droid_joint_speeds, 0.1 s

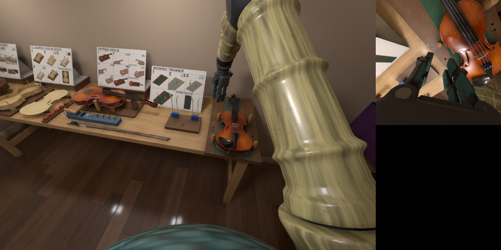R joints 127 -6 -13 75 18 -55 59, 906 -260 198, 0 1 -100, -96 -28 0, 34. Torso joints 674. Base. Head -5 43. Camera 133 -7 706, 73 -6 -68, -9 -100 0

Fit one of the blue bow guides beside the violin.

[-0.02, -0.27, -0.08, -0.10, 0.24, -0.11, 0.77, 0.69, -0.001, 0.000, 0.000, 0.00, 0.00, 0.00]
